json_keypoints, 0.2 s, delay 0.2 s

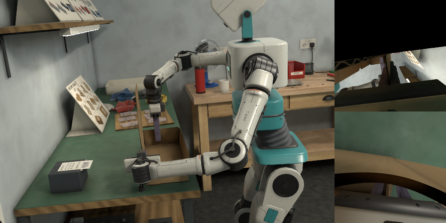R 479 -55 42, 0 -7 -100, 18 -98 7, 34. L 505 176 47, 17 -97 -15, 98 17 -1, 2. Base. Camera 220 1477 568, 13 -96 -26, -99 -11 -8
{"right": {"points": [478.4, -47.3, 161.2, 474.0, -28.9, 39.7, 483.4, -81.9, 43.3]}, "left": {"points": [484.4, 293.2, 65.2, 515.9, 178.3, 47.3, 493.8, 174.4, 47.5]}, "base": [0.0, 0.0, 0.000]}

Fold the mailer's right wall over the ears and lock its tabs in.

{"right": {"points": [478.6, -51.6, 151.7, 477.4, -46.0, 31.5, 480.8, -65.7, 32.2]}, "left": {"points": [484.8, 293.6, 64.7, 515.2, 178.7, 45.6, 495.1, 175.1, 45.6]}, "base": [-0.1, 0.0, 0.000]}
